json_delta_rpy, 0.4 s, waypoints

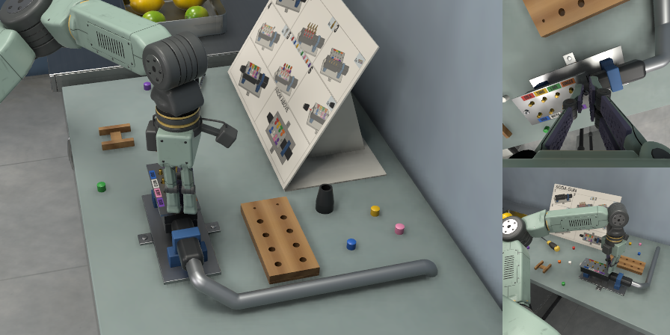R 662 -91 88, 0 0 -100, -33 -94 0, 9. Camera 521 -1103 905, 19 78 -60, 97 -24 0

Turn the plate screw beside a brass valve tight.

{"arm": {"position": {"x": -2.9, "y": -3.3, "z": 0.0}, "rotation": {"roll": 0.0, "pitch": 0.1, "yaw": -55.0}, "grip": 0.00}}
